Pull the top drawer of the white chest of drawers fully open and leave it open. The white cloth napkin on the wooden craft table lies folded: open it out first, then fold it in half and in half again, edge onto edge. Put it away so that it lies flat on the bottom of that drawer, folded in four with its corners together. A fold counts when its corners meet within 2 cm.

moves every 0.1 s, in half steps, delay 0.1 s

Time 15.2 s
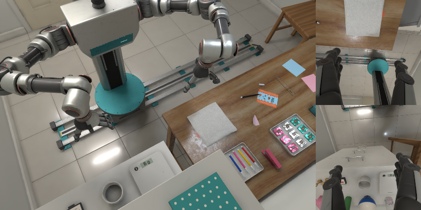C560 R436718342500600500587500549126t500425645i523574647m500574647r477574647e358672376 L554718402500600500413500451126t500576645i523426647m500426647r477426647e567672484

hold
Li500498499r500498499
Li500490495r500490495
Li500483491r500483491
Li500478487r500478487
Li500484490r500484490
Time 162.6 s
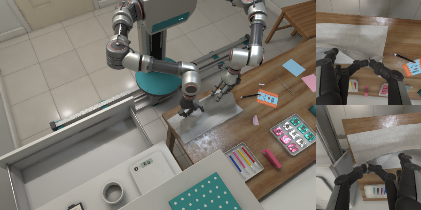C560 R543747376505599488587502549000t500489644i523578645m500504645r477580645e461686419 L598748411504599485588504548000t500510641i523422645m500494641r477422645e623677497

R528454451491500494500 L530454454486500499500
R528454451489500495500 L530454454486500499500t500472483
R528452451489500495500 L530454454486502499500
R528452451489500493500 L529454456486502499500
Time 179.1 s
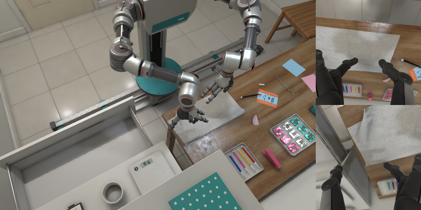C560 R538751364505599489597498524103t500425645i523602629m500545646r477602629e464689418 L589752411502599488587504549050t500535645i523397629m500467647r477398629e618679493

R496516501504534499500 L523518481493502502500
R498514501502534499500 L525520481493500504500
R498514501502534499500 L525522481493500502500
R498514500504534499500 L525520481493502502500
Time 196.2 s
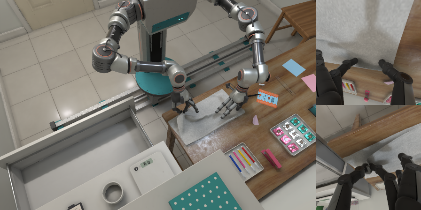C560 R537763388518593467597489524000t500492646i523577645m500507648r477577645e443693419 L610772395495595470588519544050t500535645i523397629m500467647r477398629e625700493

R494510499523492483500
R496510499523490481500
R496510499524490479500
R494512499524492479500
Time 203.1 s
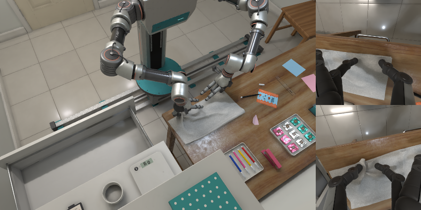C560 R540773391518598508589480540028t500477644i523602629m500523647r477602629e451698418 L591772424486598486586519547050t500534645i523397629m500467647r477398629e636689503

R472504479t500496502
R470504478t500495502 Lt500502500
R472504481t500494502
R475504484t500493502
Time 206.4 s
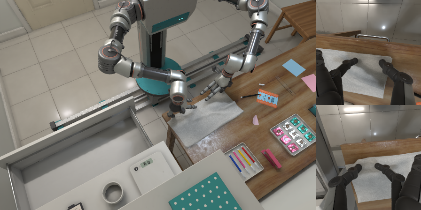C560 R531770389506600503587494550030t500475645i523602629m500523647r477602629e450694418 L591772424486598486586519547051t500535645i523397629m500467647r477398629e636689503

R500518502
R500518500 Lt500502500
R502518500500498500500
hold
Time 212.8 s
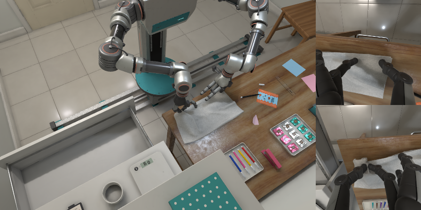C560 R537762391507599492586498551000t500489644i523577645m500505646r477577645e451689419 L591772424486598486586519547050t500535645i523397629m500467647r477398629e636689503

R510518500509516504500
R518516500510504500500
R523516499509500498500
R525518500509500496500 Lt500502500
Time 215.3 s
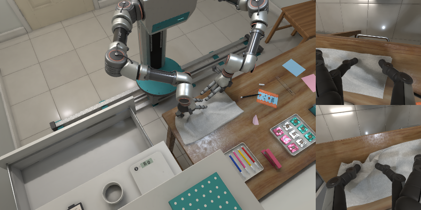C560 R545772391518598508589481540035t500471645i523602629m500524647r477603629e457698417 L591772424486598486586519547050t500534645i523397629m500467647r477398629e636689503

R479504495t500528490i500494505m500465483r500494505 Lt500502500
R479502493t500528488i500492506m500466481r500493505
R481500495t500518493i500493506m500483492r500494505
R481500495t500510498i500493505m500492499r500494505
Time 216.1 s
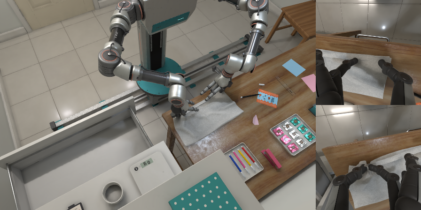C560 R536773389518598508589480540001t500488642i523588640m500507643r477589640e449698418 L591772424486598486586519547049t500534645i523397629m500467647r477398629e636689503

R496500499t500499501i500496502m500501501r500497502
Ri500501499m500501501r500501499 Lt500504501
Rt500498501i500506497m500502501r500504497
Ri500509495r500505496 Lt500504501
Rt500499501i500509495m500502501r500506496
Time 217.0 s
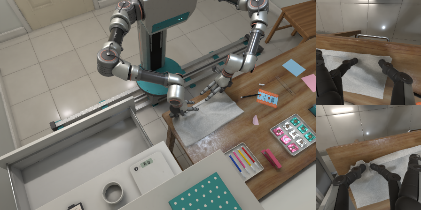C560 R535773389518598508589480540013t500483644i523598633m500515646r477599632e448698418 L591772424486598486586519547050t500534645i523397629m500467647r477398629e636689503

hold
Ri500501499
Lt500504500
hold
R500498498
R500488498
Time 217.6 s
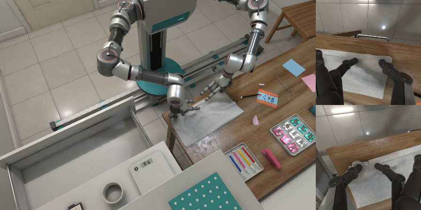C560 R535772389518598508589481540029t500476645i523602629m500523647r477603629e448698418 L591772424486598486586519547051t500535645i523397629m500467647r477398629e636689503

R502478500
R504474499 Lt500503501
R507474498
R507474498e508482500 Lt500502501
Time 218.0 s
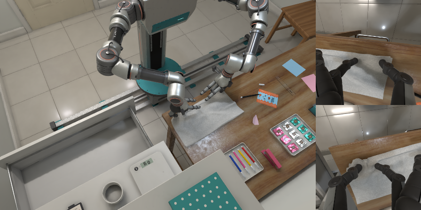C560 R535768389518598508589481540030t500475645i523602629m500523647r477603629e447697418 L591772424486598486586519547051t500535645i523397629m500467647r477398629e636689503

R504478499
R502486499
Lt500502500
hold
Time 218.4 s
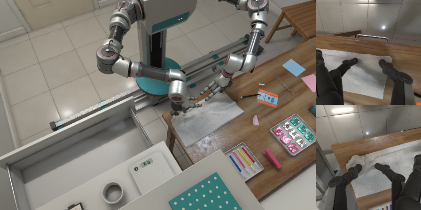C560 R536764389518598508589481540030t500475645i523602629m500523647r477603629e448694418 L591772424486598486586519547050t500535645i523397629m500467647r477398629e636689503

hold
R495512503499496504500
R488520505496492509500
R484524506495492511500
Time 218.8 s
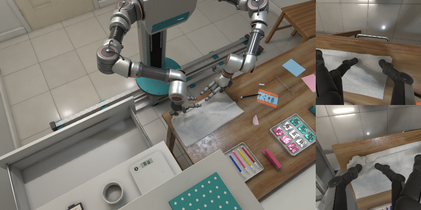C560 R535765389516598508589483542030t500475645i523602629m500523647r477603629e448694418 L591772424486598486586519547050t500535645i523397629m500467647r477398629e636689503

R484524506495492511500
R486522505496492509500
R489518503496494507500 Lt500501501
R494514501
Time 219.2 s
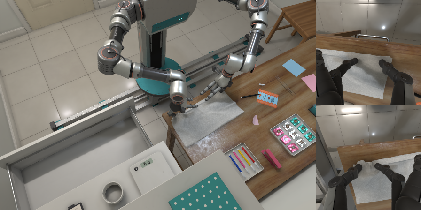C560 R532770390509600505587490548030t500475645i523602629m500523647r477603629e449695418 L591772424486598486586519547051t500535645i523397629m500467647r477398629e636689503

R498510500
R500510500
R500510500
R500510500
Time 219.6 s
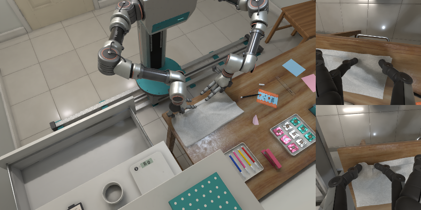C560 R531773390507600504587492549030t500475645i523602629m500523647r477603629e449696418 L591772424486598486586519547050t500534645i523397629m500467647r477398629e636689503

R500510500
Lt500502500
hold
hold
R502506500500500502500t500504500m500495500
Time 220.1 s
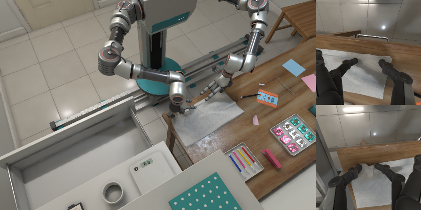C560 R531773390507600504587492549030t500476645i523602629m500523647r477603629e449697418 L591772424486598486586519547050t500535645i523397629m500467647r477398629e636689503

R504508501499500504500
R504508501499500504500m500495500
R504506501497500503500t500504501m500495500
R504506501t500504501m500495500
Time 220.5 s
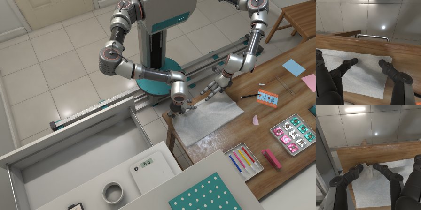C560 R532774390504600502587496549022t500479644i523602629m500518647r477603629e451696418 L591772424486598486586519547050t500535645i523397629m500467647r477398629e636689503

Rm500495500
R502506500502498500500t500505500m500495500
Rt500505500m500495500
Rt500505500m500495500
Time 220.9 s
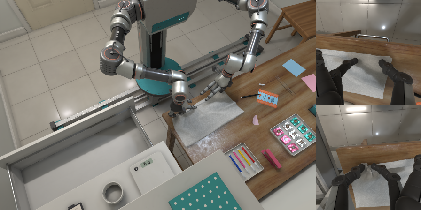C560 R532774391503600501587497549012t500483645i523602629m500513647r477603629e451696418 L591772424486598486586519547050t500535645i523397629m500467647r477398629e636689503

R500506500t500504500m500494500
Rt500504500m500494500
Rt500504501m500494500 Lt500501500
Rt500504501m500494500
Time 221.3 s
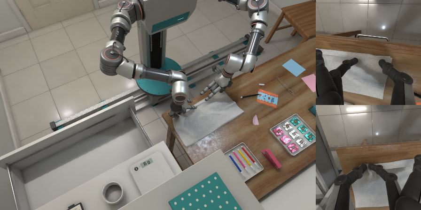C560 R532774391503600502587497549002t500488644i523602629m500507647r477603629e452696418 L591772424486598486586519547050t500535645i523397629m500467647r477398629e636689503

Rt500504500m500494499
Rt500505500m500493499
Rt500508496i500499501m500486493r500499501
Rt500522488i500496503m500466478r500497503
Rt500534477i500494505m500452458r500494505
Rt500536474i500494505m500449452r500492506 Lt500502501
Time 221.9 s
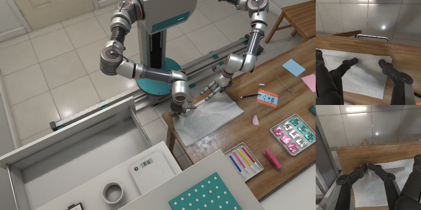C560 R532773391503600502587496549000t500490645i523601630m500506648r477602630e451696418 L591772424486598486586519547050t500534645i523397629m500467647r477398629e636689503

Ri500494505r500493505
Rt500535475i500494505m500449453r500494505
Ri500493505r500493504
Rt500534476i500493504r500493504
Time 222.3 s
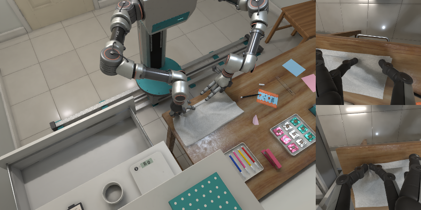C560 R532774391503600502587496549000t500492644i523594636m500506648r477594636e451696418 L591772424486598486586519547050t500535645i523397629m500467647r477398629e636689503

Ri500493504r500496503
Ri500493504
Ri500493504
Ri500493504
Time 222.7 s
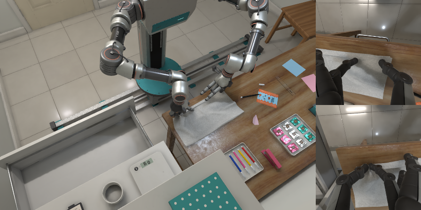C560 R532774391503600502587496549000t500492644i523586641m500506648r477587642e451696418 L591772424486598486586519547050t500535645i523397629m500467647r477398629e636689503

R500500500i500493503
R500492498
R500484498
R500480498e500484502
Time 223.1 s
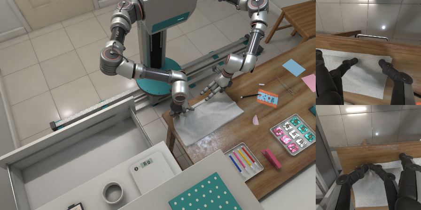C560 R532773390503600502587496549000t500492644i523578645m500506648r477589640e451696418 L591772424486598486586519547050t500535645i523397629m500467647r477398629e636689503

R501480496
R503482497 Lt500502500
R502482499
R500482498
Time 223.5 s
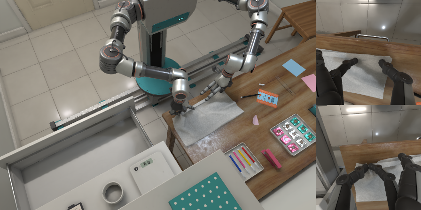C560 R532769390503600502587496549000t500492644i523577645m500506648r477589640e451693418 L591772424486598486586519547050t500535645i523397629m500467647r477398629e636689503

R500488498
hold
R500500500
hold
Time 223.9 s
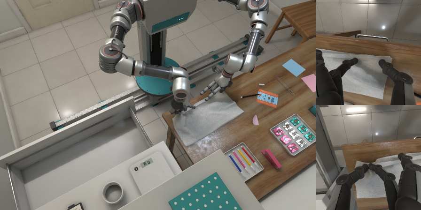C560 R532766390503600502587496549000t500492644i523577645m500506648r477589640e451692418 L591772424486598486586519547050t500535645i523397629m500467647r477398629e636689503

hold
R500500500495500497500
R500498500487500493500
R500496500480500491500
R502496500476500488500m500449452
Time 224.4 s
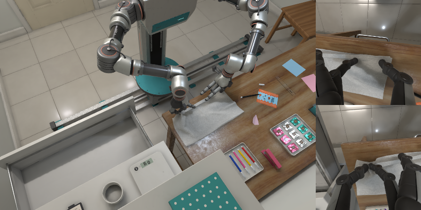C560 R533765390507600495587496550000t500492644i523577645m500506648r477589640e449692418 L591772424486598486586519547050t500535645i523397629m500467647r477398629e636689503

R501496502475500486500
R500498502473500485500e459502508
R501498502473500485500
R501496502475500486500
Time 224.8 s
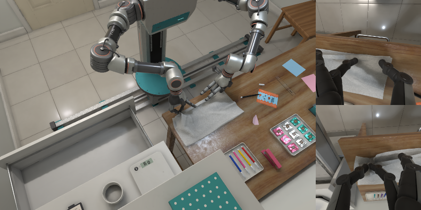C560 R533764390517596476587497550000t500492644i523577645m500506648r477589640e441693420 L591772424486598486586519547050t500535645i523397629m500467647r477398629e636689503

R502496500477500486500 Lt500501501
R500498500479500486500
R500500500480500489500
R502498500484500490500
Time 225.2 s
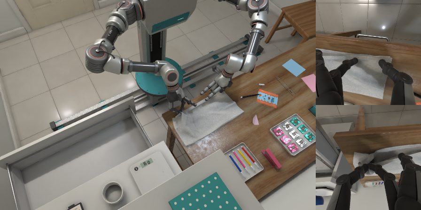C560 R533763390526588460586497550000t500492644i523577645m500506648r477589640e435696421 L591772424486598486586519547050t500534645i523397629m500467647r477398629e636689503

R502500500487500493500
R501500502489500493500
R500500500
Lt500502500
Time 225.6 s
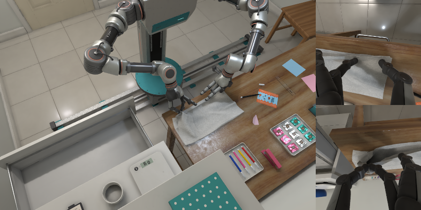C560 R534763390531582452586497550000t500492644i523577645m500506648r477589640e432699422 L591772424486598486586519547050t500534645i523397629m500467647r477398629e636689503

hold
hold
R500500500
hold
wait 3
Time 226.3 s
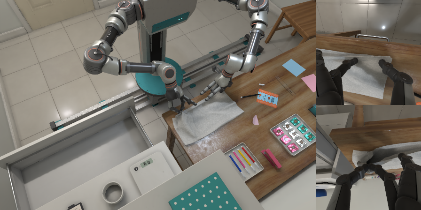C560 R534763390531582452586497550000t500492644i523577645m500506648r477589640e431700422 L591772424486598486586519547050t500535645i523397629m500467647r477398629e636689503

hold
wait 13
R500504498508498502500
R499508498516498504500
R499510498523498508500
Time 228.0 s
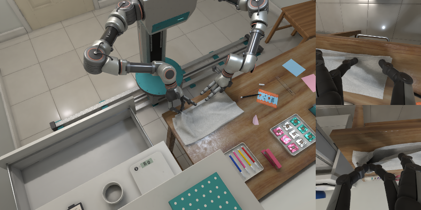C560 R534763390531584456586496551000t500492644i523577645m500506648r477589640e432699422 L591772424486598486586519547050t500535645i523397629m500467647r477398629e636689503

R499512498529498509500e517476496
R498512500531498508500e519474497
R498512500533498508500e522484495
R499512498533498508500e524492494
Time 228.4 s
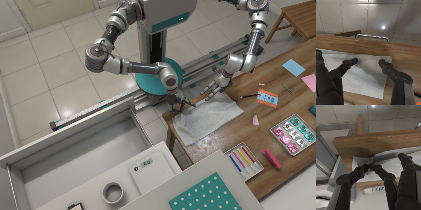C560 R533766390526593475586490551000t500492644i523577645m500506648r477589640e435695421 L591772424486598486586519547050t500535645i523397629m500467647r477398629e636689503

R498514500531498508500e529494493
R498516500527498507500
R498516500523498506500
R498518500521498507500
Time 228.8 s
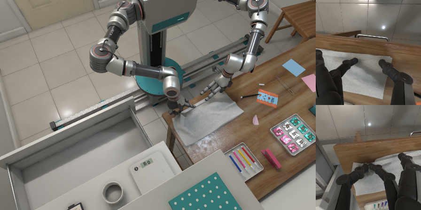C560 R532769391521598496585483549000t500492644i523577645m500506648r477589640e440694420 L591772424486598486586519547050t500535645i523397629m500467647r477398629e636689503

R500518500517498506500
R501514502514500503500
R500512502510500502500
hold
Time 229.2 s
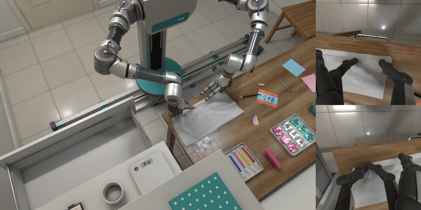C560 R532773391518598508586481548000t500492644i523577645m500506648r477589640e445696419 L591772424486598486586519547050t500535645i523397629m500467647r477398629e636689503

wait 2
Rt500530480i500503499m500453459r500501499
Rt500513492i500512494m500474481r500504497
Rt500491500i500515492m500504496r500508494
Rt500483501i500518489m500516498r500510493
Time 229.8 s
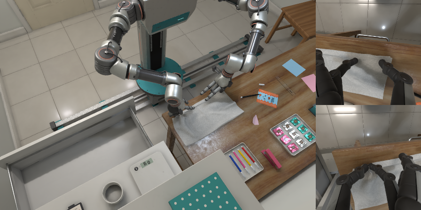C560 R532773391517598509586481548000t500492644i523580644m500506648r477588640e445696418 L591772424486598486586519547050t500535645i523397629m500467647r477398629e636689503

Rt500481502i500516489m500519499
Rr500504497
Rt500492501i500506495m500507501r500505495
Rt500494501m500501501r500506495 Lt500501501
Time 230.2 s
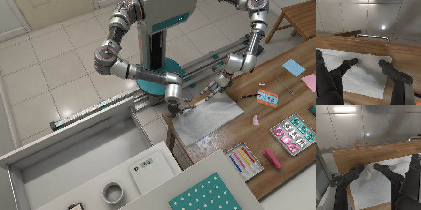C560 R532773391517598509586481548026t500478644i523600631m500522646r477597634e445696419 L591772424486598486586519547050t500535645i523397629m500467647r477398629e636689503

Rt500495501r500504496
Ri500501499
Rt500495501r500504497
hold
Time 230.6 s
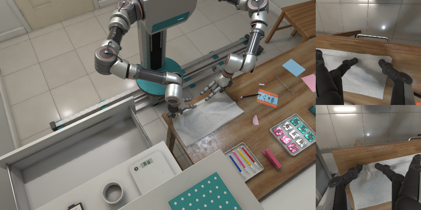C560 R532773391517598509586481548030t500476644i523602630m500523647r477599633e445696419 L591772424486598486586519547050t500534645i523397629m500467647r477398629e636689503

hold
Rt500496502 Lt500502500
hold
Rt500496502
hold
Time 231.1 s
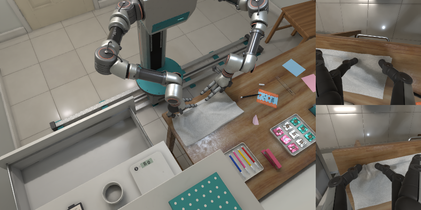C560 R532773391517598509586481548030t500476645i523601630m500523647r477603629e445696419 L591772424486598486586519547050t500534645i523397629m500467647r477398629e636689503

R498500500
R498488500
R503480497
R508478492t500501499
R511480490t500503499
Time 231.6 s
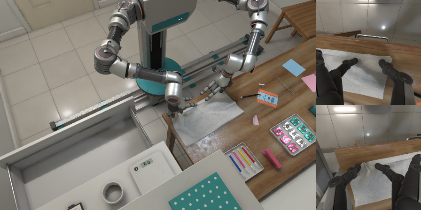C560 R532770391517598509586481548033t500472646i523601630m500523647r477603629e445695419 L591772424486598486586519547050t500535645i523397629m500467647r477398629e636689503

R511480490
R508484492
hold
hold
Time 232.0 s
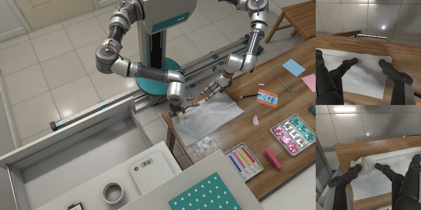C560 R534766389517598509586480548031t500475645i523601630m500523647r477603629e447694418 L591772424486598486586519547050t500535645i523397629m500467647r477398629e636689503

hold
R495508503497500505500
R488514507496500509500
R487518509495500511500e504490501
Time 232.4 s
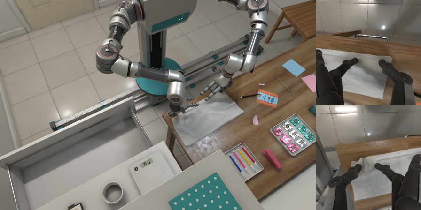C560 R533767390515599508586483548031t500475645i523601630m500523647r477603629e447694418 L591772424486598486586519547050t500535645i523397629m500467647r477398629e636689503

R488522505493500511500
R495522503
R498520501
hold
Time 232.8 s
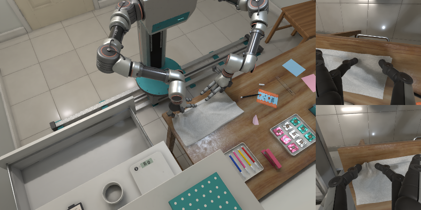C560 R531771391509599505587490549031t500475645i523601630m500523647r477603629e448693418 L591772424486598486586519547050t500535645i523397629m500467647r477398629e636689503

R500504500
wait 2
Rt500504500m500497500
Rt500506500m500495500
Rm500495500
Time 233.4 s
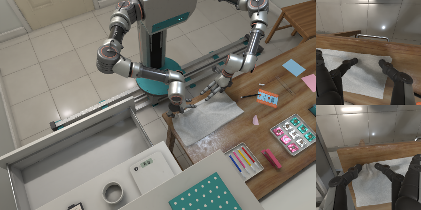C560 R531772391509599505587490549028t500476645i523601630m500522647r477603629e448694418 L591772424486598486586519547050t500535645i523397629m500467647r477398629e636689503

Rt500506500m500495500
Rt500506500m500495500
Rt500506500m500495500
Rt500506500m500495500
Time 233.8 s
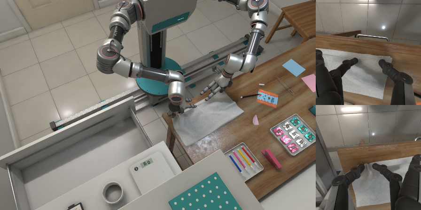C560 R531772391509599505587490549016t500483645i523601630m500516647r477603629e448694418 L591772424486598486586519547050t500535645i523397629m500467647r477398629e636689503

Rt500506500m500495500
Rt500506500m500495500
Rt500506500m500495500
Rt500506500m500495500
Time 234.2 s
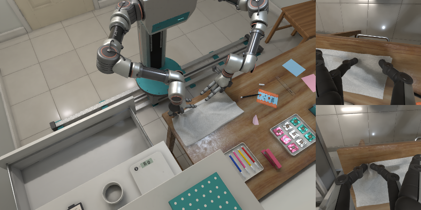C560 R531772391509599505587490549004t500489645i523601630m500511647r477603629e448694418 L591772424486598486586519547050t500535645i523397629m500467647r477398629e636689503

Rt500506500m500495500
Rt500506500m500494500
Rt500507499m500493499
Rt500504498m500495498r500499501
Rt500519490i500499500m500474486r500496503
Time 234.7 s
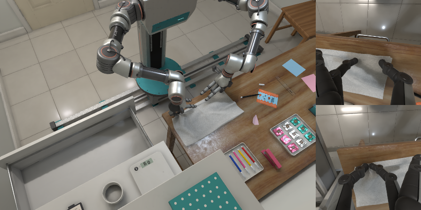C560 R531772391509599505587490549000t500492647i523601630m500509649r477603629e448694418 L591772424486598486586519547050t500535645i523397629m500467647r477398629e636689503

Rt500531480i500497503m500457469r500494505
Rt500539471i500494505m500448453r500494505
R500492498496500499500i500494505r500494505
R502484499491500496500i500493505r500494505
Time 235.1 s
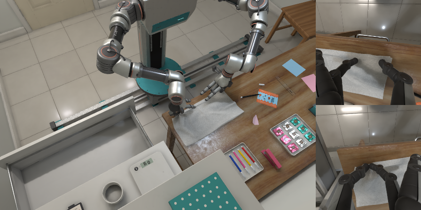C560 R531772391509599504587490549000t500494646i523597634m500509648r477598633e448694418 L591772424486598486586519547050t500535645i523397629m500467647r477398629e636689503

R502480499487500493500t500536473i500494504r500493505
R502480499487500493500i500496503r500493504
R502480499487500493500i500495503r500493504
R504480499489500493500i500495503r500493504
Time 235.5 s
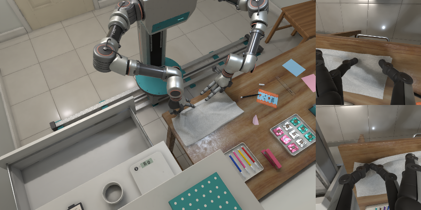C560 R532767390514599495586490549000t500495645i523590639m500509648r477589639e445692419 L591772424486598486586519547050t500535645i523397629m500467647r477398629e636689503

R502480499489500493500i500498501r500493504
R502482499489500493500i500497501r500493504
R502490500493500496500i500497502r500493503
Ri500496502
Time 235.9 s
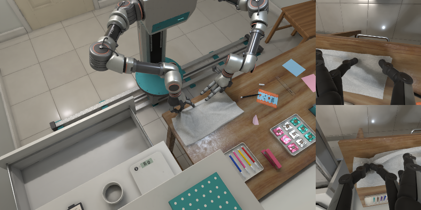C560 R533763390519597487586490550000t500495645i523585642m500509648r477582643e441691420 L591772424486598486586519547050t500535645i523397629m500467647r477398629e636689503

R500500498i500496502 Lt500501500
Ri500498501r500499501
Ri500498501
R500500500498500500500i500498501
